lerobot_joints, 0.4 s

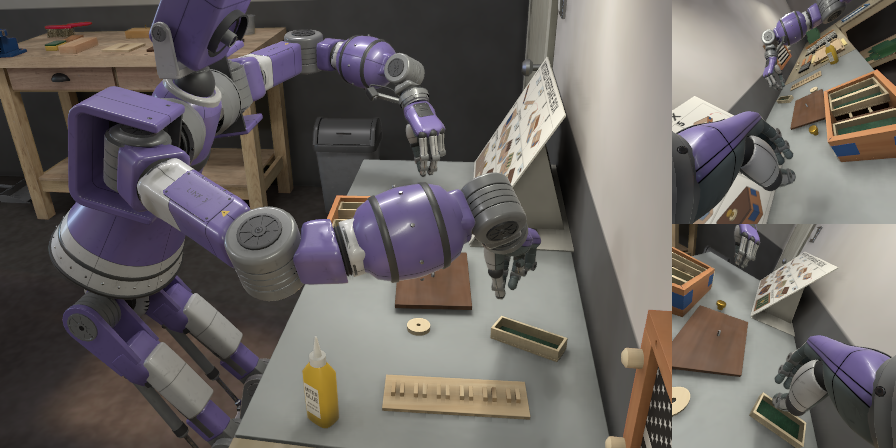R joints 103 37 -62 62 101 -73 -49, 635 -172 954, 1 7 -100, 37 92 7, 14, tips 15 32 124, 24 61 125, 7 61 125, -10 40 66. L joints 127 78 -101 110 119 -47 -40, 477 239 973, 8 -15 -99, -49 85 -17, 14, tips 15 -32 125, 24 -61 125, 7 -61 125, -10 -40 66. Torso joints 397. Base. Camera 587 -1032 1507, -21 86 -46, 98 21 -6
{"right_j1.pos": 103.5, "right_j2.pos": 37.1, "right_j3.pos": -62.1, "right_j4.pos": 62.2, "right_j5.pos": 101.1, "right_j6.pos": -72.9, "right_j7.pos": -49.4, "right_grip.pos": 14, "right_thumb_x.pos": 15.0, "right_thumb_y.pos": 32.3, "right_thumb_z.pos": 124.2, "right_index_x.pos": 24.2, "right_index_y.pos": 60.7, "right_index_z.pos": 125.2, "right_middle_x.pos": 6.6, "right_middle_y.pos": 61.4, "right_middle_z.pos": 125.4, "right_ring_x.pos": -9.9, "right_ring_y.pos": 40.1, "right_ring_z.pos": 65.7, "left_j1.pos": 126.9, "left_j2.pos": 78.2, "left_j3.pos": -101.2, "left_j4.pos": 110.4, "left_j5.pos": 118.7, "left_j6.pos": -46.8, "left_j7.pos": -40.2, "left_grip.pos": 15, "left_thumb_x.pos": 14.8, "left_thumb_y.pos": -32.5, "left_thumb_z.pos": 124.6, "left_index_x.pos": 24.3, "left_index_y.pos": -61.5, "left_index_z.pos": 125.1, "left_middle_x.pos": 6.9, "left_middle_y.pos": -61.4, "left_middle_z.pos": 125.0, "left_ring_x.pos": -9.8, "left_ring_y.pos": -40.1, "left_ring_z.pos": 66.1, "t1.pos": 396.8, "forward.pos": 0.0, "left.pos": 0.0, "turn_left.pos": 0.0}

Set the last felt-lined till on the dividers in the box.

{"right_j1.pos": 102.8, "right_j2.pos": 31.7, "right_j3.pos": -61.1, "right_j4.pos": 44.6, "right_j5.pos": 100.2, "right_j6.pos": -72.2, "right_j7.pos": -60.2, "right_grip.pos": 14, "right_thumb_x.pos": 15.1, "right_thumb_y.pos": 33.1, "right_thumb_z.pos": 124.2, "right_index_x.pos": 24.2, "right_index_y.pos": 60.1, "right_index_z.pos": 125.3, "right_middle_x.pos": 6.6, "right_middle_y.pos": 61.5, "right_middle_z.pos": 125.3, "right_ring_x.pos": -9.9, "right_ring_y.pos": 40.1, "right_ring_z.pos": 65.8, "left_j1.pos": 126.9, "left_j2.pos": 78.2, "left_j3.pos": -101.2, "left_j4.pos": 110.4, "left_j5.pos": 118.8, "left_j6.pos": -46.9, "left_j7.pos": -40.3, "left_grip.pos": 15, "left_thumb_x.pos": 14.8, "left_thumb_y.pos": -32.5, "left_thumb_z.pos": 124.6, "left_index_x.pos": 24.3, "left_index_y.pos": -61.5, "left_index_z.pos": 125.0, "left_middle_x.pos": 6.8, "left_middle_y.pos": -61.5, "left_middle_z.pos": 125.0, "left_ring_x.pos": -9.8, "left_ring_y.pos": -40.1, "left_ring_z.pos": 66.2, "t1.pos": 396.8, "forward.pos": 0.0, "left.pos": 0.0, "turn_left.pos": 0.0}
